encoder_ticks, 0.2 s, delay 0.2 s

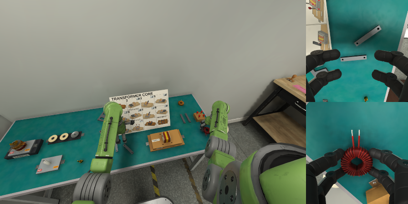R joints 38 19 34 35 34 -107 -58, 489 -517 36, 0 0 -100, 59 81 1, 39, tips 19 -28 146, 18 27 146, -18 27 146, -18 -28 146. L joints -13 -6 61 53 52 -138 66, 512 96 139, 0 1 -100, -100 0 0, 50, tips 18 33 132, 18 -33 132, -18 -33 132, -18 33 132. Torso joints 800. Base. Head -12 46. Camera 114 -19 828, 68 -14 -72, -21 -98 0
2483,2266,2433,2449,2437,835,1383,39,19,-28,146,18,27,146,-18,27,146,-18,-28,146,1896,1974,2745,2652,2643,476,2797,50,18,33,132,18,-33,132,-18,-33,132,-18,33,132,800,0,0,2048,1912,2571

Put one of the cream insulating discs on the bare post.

2459,2136,2664,2491,2552,624,1574,24,18,-18,144,18,12,142,-18,12,142,-18,-12,142,1897,1974,2745,2653,2643,477,2796,51,18,33,133,18,-34,132,-18,-34,132,-18,34,132,800,0,0,2048,1912,2571
